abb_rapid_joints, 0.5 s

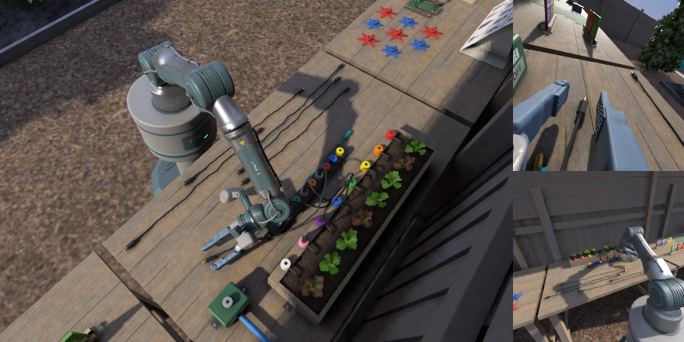R joints 6 58 74 -65 82 -52, 627 -291 43, -28 -87 -41, -96 27 9, 47. Torso joints 66. Base. Camera 944 -373 987, -38 34 -86, 68 73 -1
MoveAbsJ [6.5,58.3,74.3,-64.5,81.8,-51.9], vmax, fine, tool0;
g_MoveTo 47.5;
Set_torso [65.7];
Set_base [0.0,0.0,0.0];

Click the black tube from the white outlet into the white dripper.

MoveAbsJ [6.8,60.1,71.5,-64.5,82.1,-52.9], vmax, fine, tool0;
g_MoveTo 23.5;
